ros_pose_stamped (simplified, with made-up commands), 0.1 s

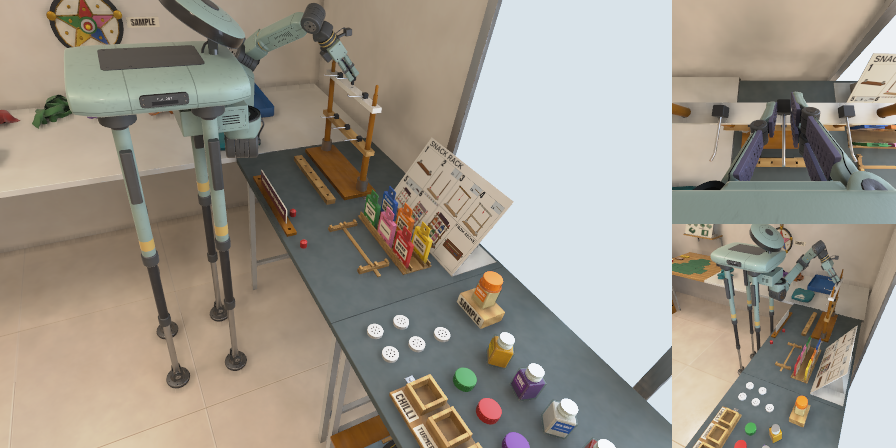R 652 54 1222, 65 0 -76, 0 -100 0, 17. Base. Camera -124 -1321 1772, 39 68 -62, 90 -43 9
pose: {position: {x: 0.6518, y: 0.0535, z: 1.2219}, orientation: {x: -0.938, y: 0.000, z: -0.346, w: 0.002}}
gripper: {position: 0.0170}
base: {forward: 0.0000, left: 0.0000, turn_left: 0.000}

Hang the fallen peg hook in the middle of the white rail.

pose: {position: {x: 0.6519, y: 0.0535, z: 1.2219}, orientation: {x: -0.938, y: 0.001, z: -0.346, w: 0.002}}
gripper: {position: 0.0002}
base: {forward: -0.0002, left: 0.0000, turn_left: 0.000}
